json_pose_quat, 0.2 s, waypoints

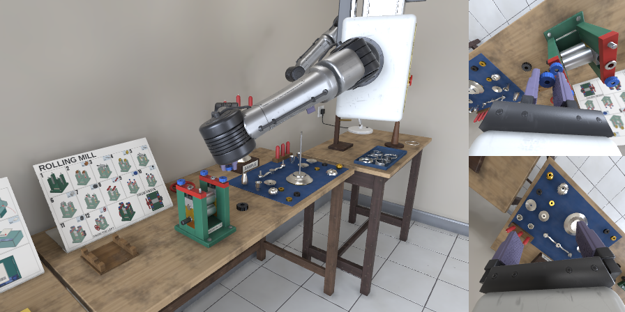R 327 -422 320, -31 -21 -93, -57 82 0, 94. L 403 233 240, 0 0 -100, 78 62 0, 26. Base. Camera -94 1131 625, 44 -84 -32, -89 -46 -2
{"right": {"position": [0.327, -0.422, 0.320], "rotation": [0.182, 0.295, -0.936, 0.056], "gripper": 0.094}, "left": {"position": [0.403, 0.233, 0.240], "rotation": [0.001, 0.434, 0.901, 0.000], "gripper": 0.026}, "base": [0.000, 0.000, 0.000]}

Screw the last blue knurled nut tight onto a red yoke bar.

{"right": {"rotation": [0.182, 0.295, -0.936, 0.057]}, "left": {"position": [0.421, 0.280, 0.256], "rotation": [0.001, 0.369, 0.930, 0.000], "gripper": 0.000}}
